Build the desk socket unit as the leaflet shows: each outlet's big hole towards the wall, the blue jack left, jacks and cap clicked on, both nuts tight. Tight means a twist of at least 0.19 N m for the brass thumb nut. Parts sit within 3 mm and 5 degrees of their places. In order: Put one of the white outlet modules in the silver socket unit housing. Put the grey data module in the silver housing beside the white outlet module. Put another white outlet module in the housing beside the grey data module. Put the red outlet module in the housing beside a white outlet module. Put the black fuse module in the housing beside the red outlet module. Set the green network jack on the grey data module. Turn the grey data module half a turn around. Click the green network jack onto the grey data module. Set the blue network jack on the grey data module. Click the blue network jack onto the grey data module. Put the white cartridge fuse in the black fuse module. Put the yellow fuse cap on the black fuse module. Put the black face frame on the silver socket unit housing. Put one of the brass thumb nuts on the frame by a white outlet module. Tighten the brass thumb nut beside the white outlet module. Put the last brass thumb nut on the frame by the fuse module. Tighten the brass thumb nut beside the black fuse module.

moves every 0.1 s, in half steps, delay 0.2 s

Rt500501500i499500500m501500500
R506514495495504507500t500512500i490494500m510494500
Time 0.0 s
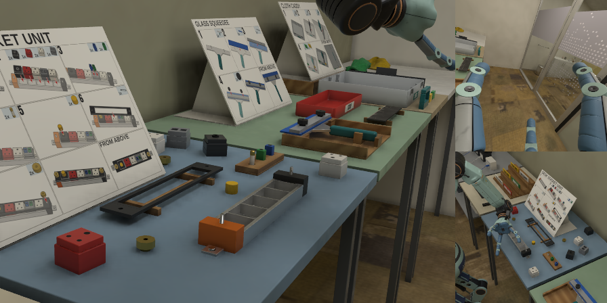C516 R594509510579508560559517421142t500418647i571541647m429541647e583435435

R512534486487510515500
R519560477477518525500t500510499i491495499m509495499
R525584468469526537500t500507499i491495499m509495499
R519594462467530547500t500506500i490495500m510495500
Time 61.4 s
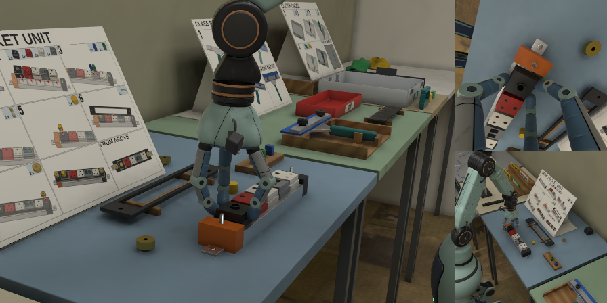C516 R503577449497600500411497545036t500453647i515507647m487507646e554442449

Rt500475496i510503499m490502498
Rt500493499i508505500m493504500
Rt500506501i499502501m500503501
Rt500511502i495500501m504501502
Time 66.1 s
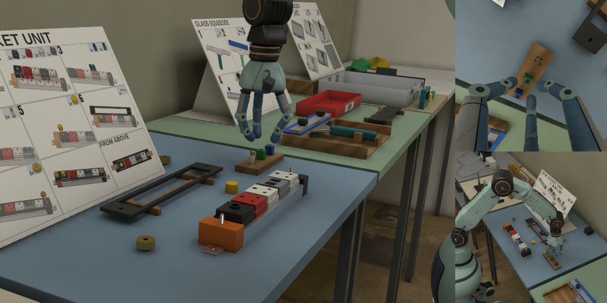C516 R519572540500600500410500543030t500466647i515509647m485509646e558454486

R499532502
R500518500
hold
hold
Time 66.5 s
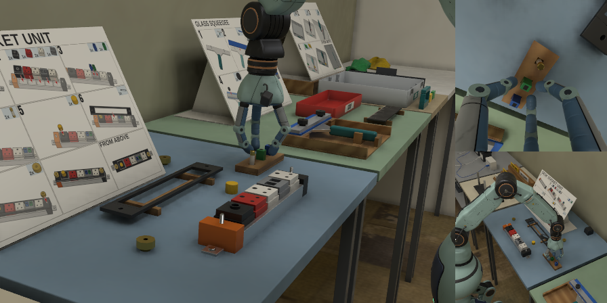C516 R518579540500600500410500543030t500466647i515509647m485509646e556457489

Rt500510500i492495500m508495500
Rt500511500
hold
hold
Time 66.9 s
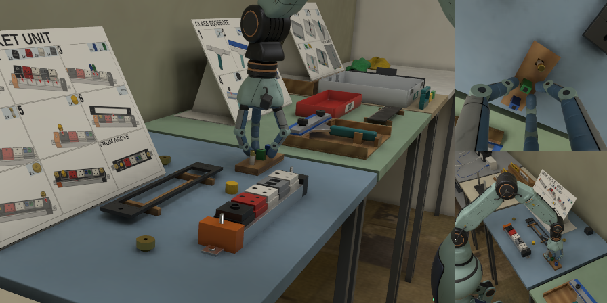C516 R518580540500600500410500543017t500474647i510506647m490506647e556457489

Rt500505499i496498499m503498500
Rt500507498i494497498m504497499
Rt500509497i493496497m505496498
Rt500510496i493495496m506496496
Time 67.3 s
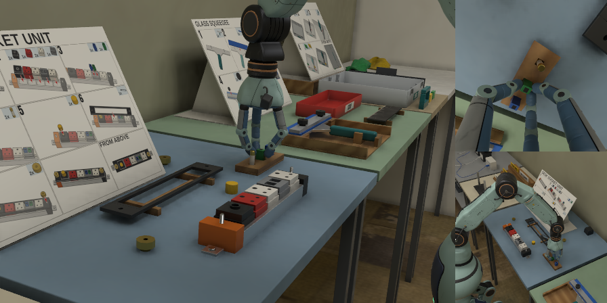C516 R518580540500600500410500543012t500476647i507505647m492505648e556457489

Rt500510495i494494495m506495495
Rt500510495i495493494m507494494
hold
hold
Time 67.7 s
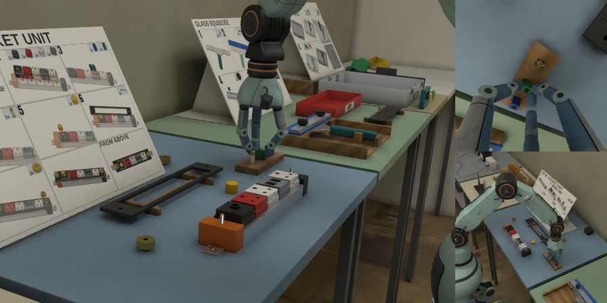C516 R518580540500600500410500543011t500477647i506505647m492505647e556457489

R500484500
R501468496502500504500
R502458477509500511500
R504454456517500517500
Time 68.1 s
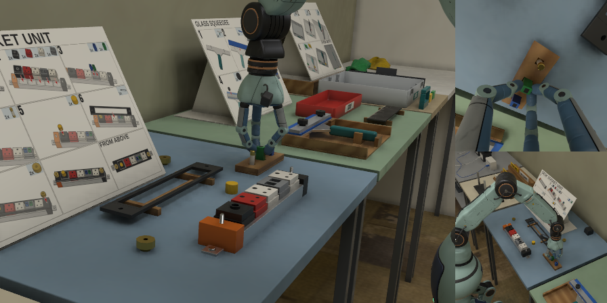C516 R518578540500600500410500543011t500477646i507505646m493505646e556457489

R505448430524500525500
R506448409525500527500
R506460394517500522500
R505476389505500513500
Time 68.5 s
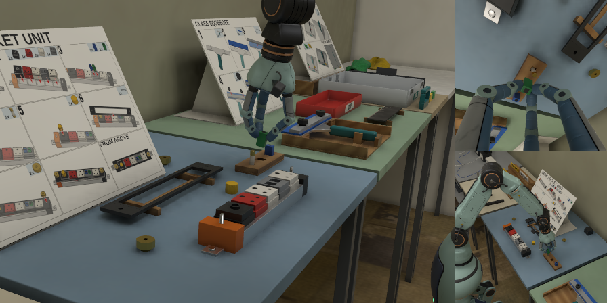C516 R519565526482597517412476541011t500477646i507505646m493505646e568440470

R503490389495500504500
R504500387487500494500
R501506391479500481500
R500508400473500469500
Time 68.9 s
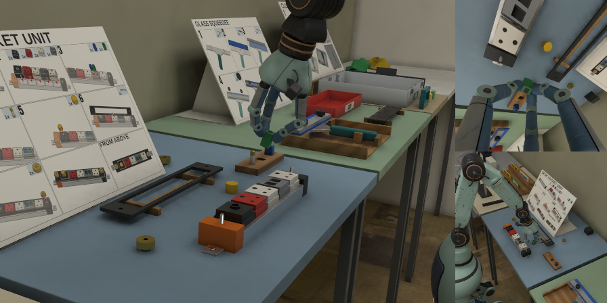C516 R520562504477596518414471541011t500477646i507505646m493505646e575434458

R499514426476500468500
R497520452483500476500
R499516477489500487500
R500506493
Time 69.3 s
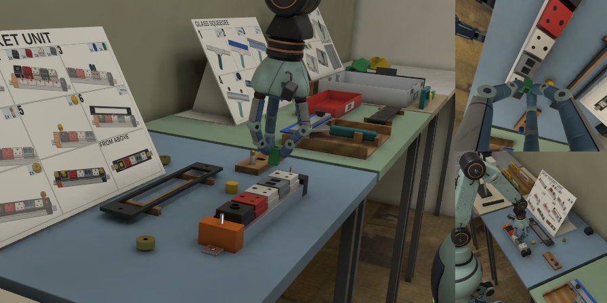C516 R521565483498600502410497544011t500477646i507505646m493505646e571435456

hold
hold
R499504502500506497500
R500510503502514497500
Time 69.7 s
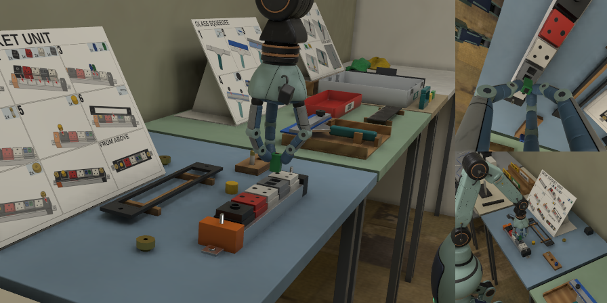C516 R521566482499600500410500544011t500477646i507505646m493505646e570436457

R500514503501512498500
R502514501501506498500
R502510501
hold
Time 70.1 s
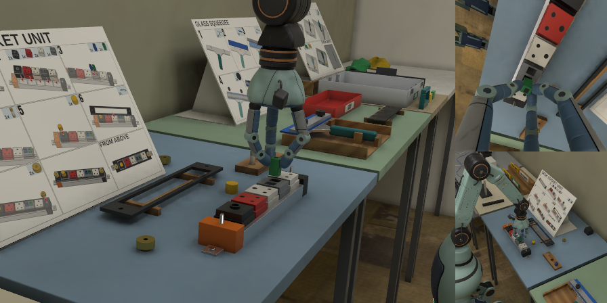C516 R521569483501600501414501551011t500477646i507505646m493505646e568437458

hold
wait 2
R501502498502500501500
R501504498500502503500
R500506500
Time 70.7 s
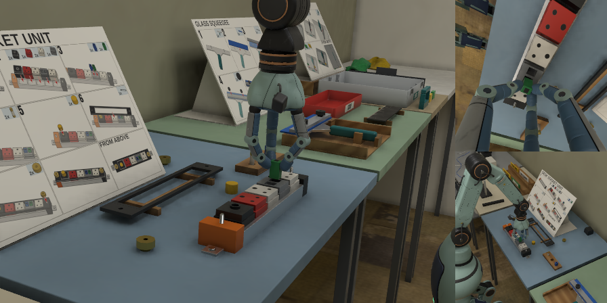C516 R521569483502600501414501551011t500477646i507505646m493505646e567437458

R500508500500500500500
R500510500
R500510500
R500510500
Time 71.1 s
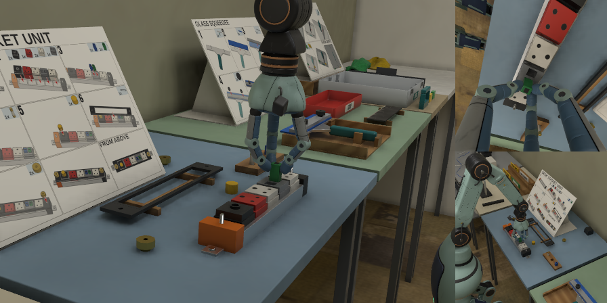C516 R522571482501600501414500552011t500477646i507505646m493505646e566438458

R500508500
R500508500
R500506500
R500504500
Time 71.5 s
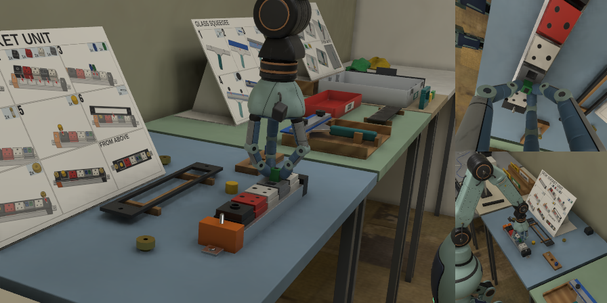C516 R522573483501600501414500552011t500477646i507505646m493505646e565438459

hold
hold
hold
R500484500
R500468500
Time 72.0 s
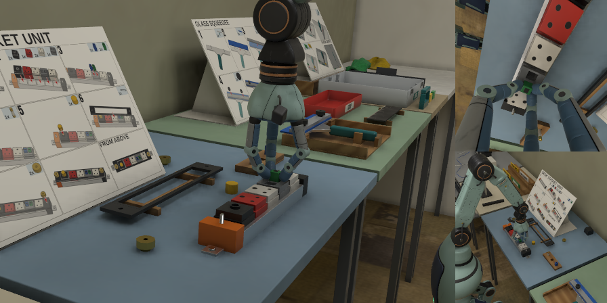C516 R522574482501600501414500552011t500477646i507505646m494505646e565439459

R500460500
R500460500
R500462500
R500464500
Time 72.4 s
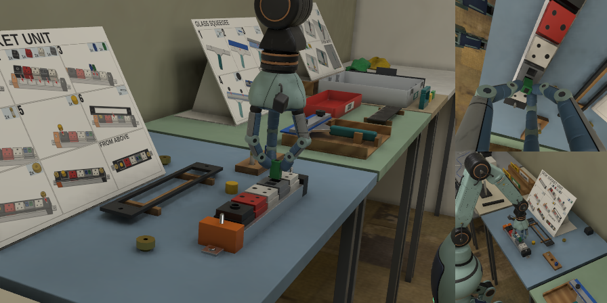C516 R522568482501600502414500552011t500477646i507505646m494505646e569436457

R500464500
R500468500
R500480500
hold
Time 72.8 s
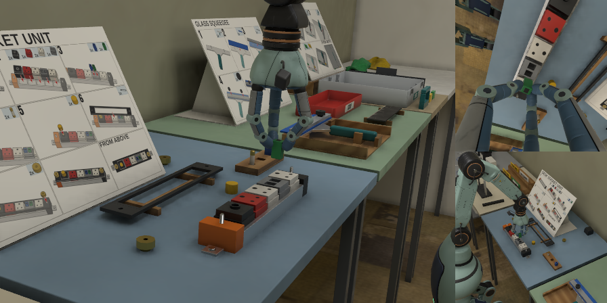C516 R522559482500600502414500552011t500477646i507505646m494505646e576433453

hold
hold
B499502500
B498507500
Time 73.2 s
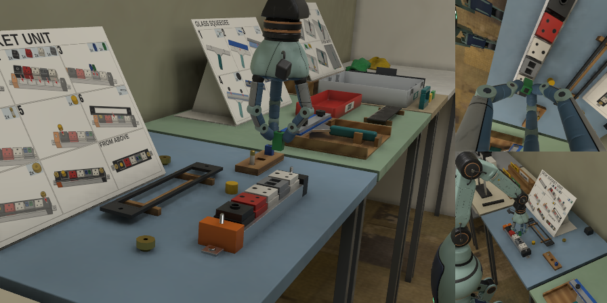C516 R522557482501600501414500552011t500477646i507505646m494505646e576433453

B496514500
B493521500
B491527500
B490531500
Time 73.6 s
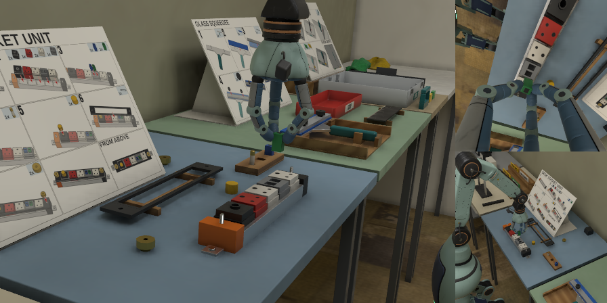C516 R521557480501600501414500552011t500477646i507505646m494505646e576433450

B489532500
B489532501
R500500500 B490530501
B492526500
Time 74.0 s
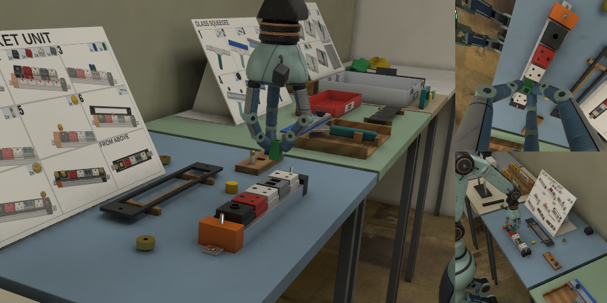C516 R519557466501600501414500552011t500477646i507505646m494505646e574433436

B494521500
B495515500
B497507500
hold
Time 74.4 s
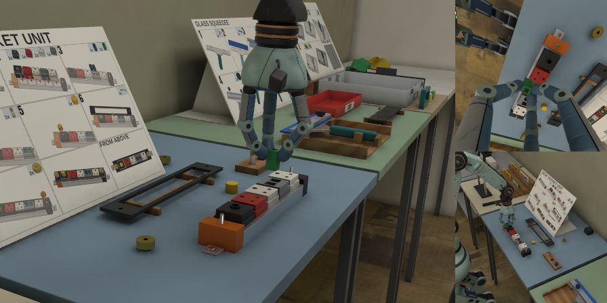C516 R517557452501600502414500552011t500477646i507505646m494505646e572433423

hold
hold
hold
hold
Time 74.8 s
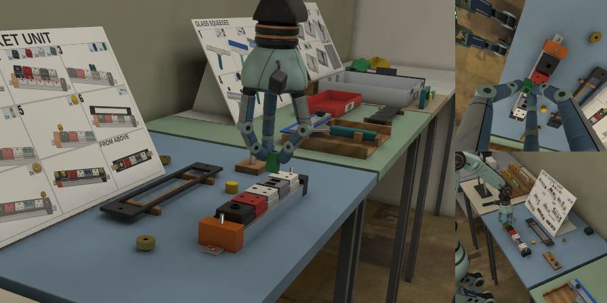C516 R517557452501600501414500552011t500477646i507505646m494505646e572433422

hold
R500500503500502500500
R503502517500512500500
R506502533500524500500
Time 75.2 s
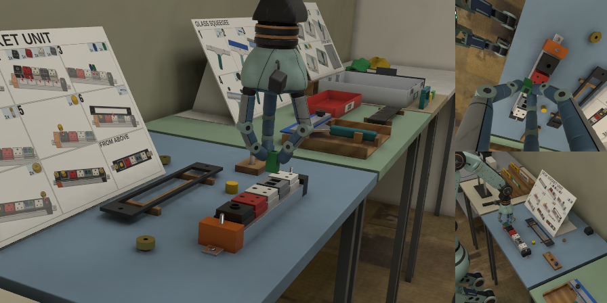C516 R517557452501600501414500552011t500477646i507505646m494505646e572433423

R509504543500532500500
R509504546500534500500
R508502545500532500500
R508502545500532500500
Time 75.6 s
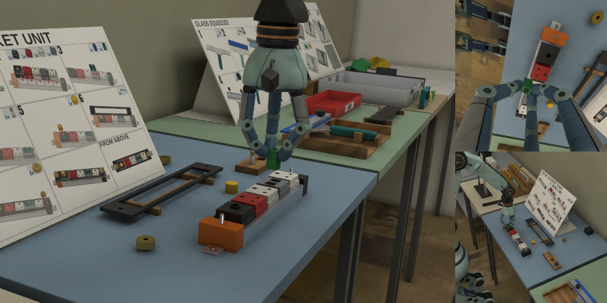C516 R519558459501600501426500567011t500477646i507505646m494505646e570434425

R506504546501534498500
R506504546501534498500
R508504545500532500500
R509502543500532500500
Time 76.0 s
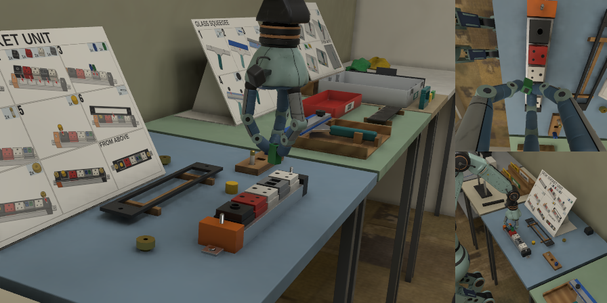C516 R520558468501600500443501582011t500477646i507505646m494505646e568435428

R508502545503538500500
R507504539503546500500
R507502525500562500500
R507502510500580500500
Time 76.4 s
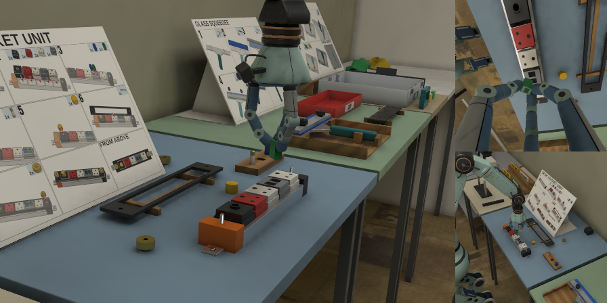C516 R522559479502600500471500596011t500477646i507505646m494505646e566438434

R504500501502586501500
R503500495502588501500
R505500493500588500500
R503500492500588500500
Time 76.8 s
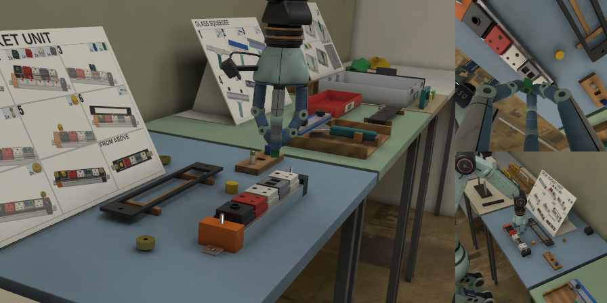C516 R523559481501600499531501595011t500477646i507505646m494505646e566438434

R503500490500590500500
R503502490500590500500
R501506491500588500500
R500510490500588500500
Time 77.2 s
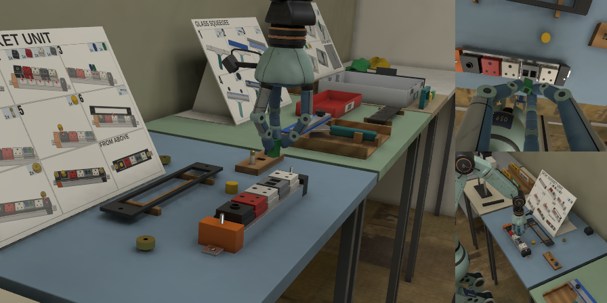C516 R524559479500600498584501555011t500477646i507505646m494505646e567437433

R498516489500588500500
R496520488500586500500
R496522488500582500500
R497520490500574500500
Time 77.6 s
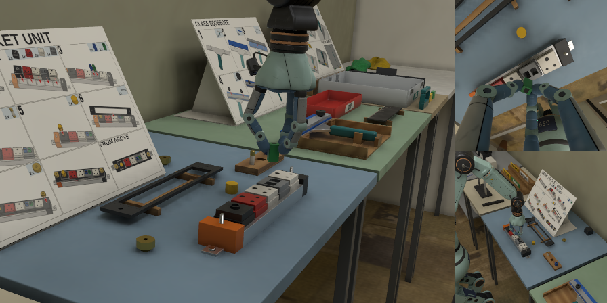C516 R523562477499600498600501490011t500477646i507505646m494505646e566438434

R499512494500544500500
hold
R500500500500502500500
hold
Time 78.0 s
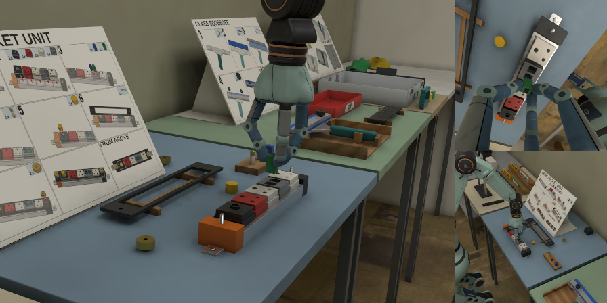C516 R523566475499600499586501450011t500477646i507505646m494505646e565438434

hold
R500508500500500503500
R503516500500502503500
R503516500
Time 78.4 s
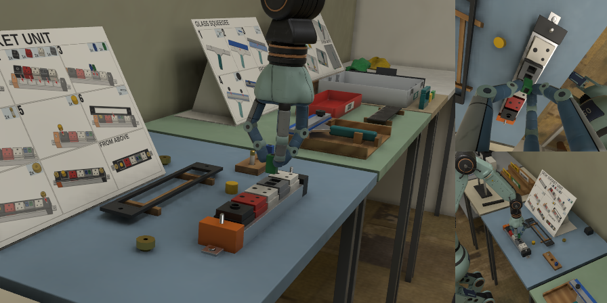C516 R523566475498600499586501449011t500477646i507505646m494505646e565438435

R500512500
R500508500
hold
R500500500
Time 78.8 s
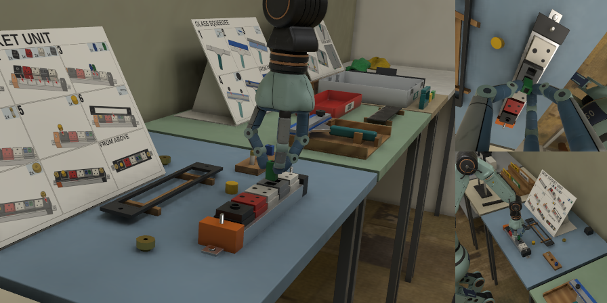C516 R523569475497600499585502448011t500477646i507505646m494505646e563439436

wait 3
R498502499
R498506499
R500508500
R500510500
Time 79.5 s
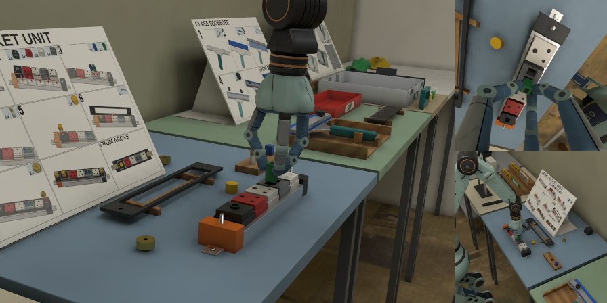C516 R523569475497600499585502448011t500477646i507505646m494505646e563439436

R500510500
R500510500
R500508500
R500510500
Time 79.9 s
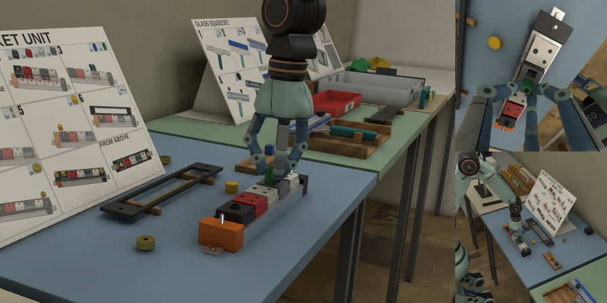C516 R523571475497600499585502448011t500477646i507505646m494505646e562440437

R500510500
R500508500t500500501i500499502m499499501
Rt500501501m499498502
Rt500502501i498497501m498496502
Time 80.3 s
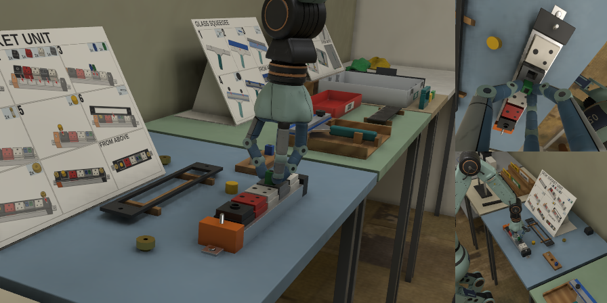C516 R523573475497600499585502448011t500477646i507505645m494505646e561441438

Rt500505500i498497501m499495501
Rt500490500i508504501m490503501
Rt500479501i509504500m492504500
Rt500479501m493506500
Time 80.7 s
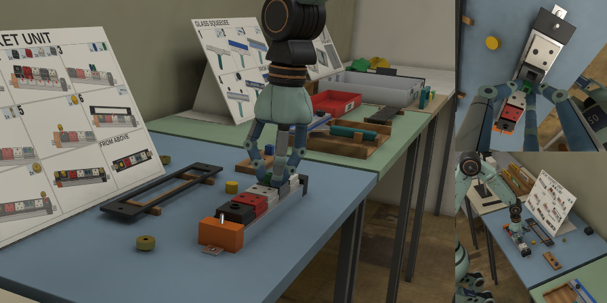C516 R523573475497600499585502448013t500475648i507505648m491504649e561441438

Rt500478499i508504499m494506499
Rt500482497i508505499m493508499
Rt500489498i508506500m496505500
Rt500497499i503502500m499501500
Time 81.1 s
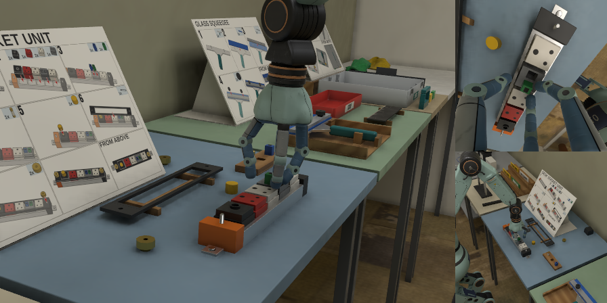C516 R523573475497600499585502448040t500452649i515508647m483509648e561441438

Rt500502500m501498500
Ri498498500
Ri498499500
Rm500499499
hold
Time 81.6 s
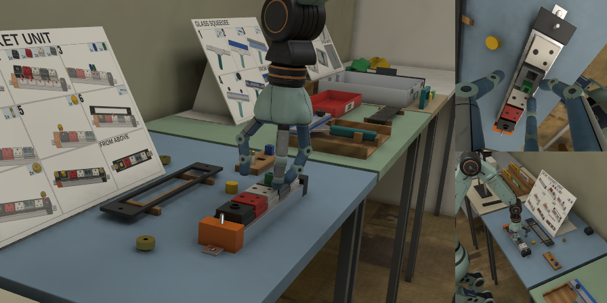C516 R523574475497600499585502448052t500443647i519511647m481511647e561441438

Ri501500500
R502500501
R512500504501490498500
R521504508502482497500
R517514507502488497500
R508522503
R500516500
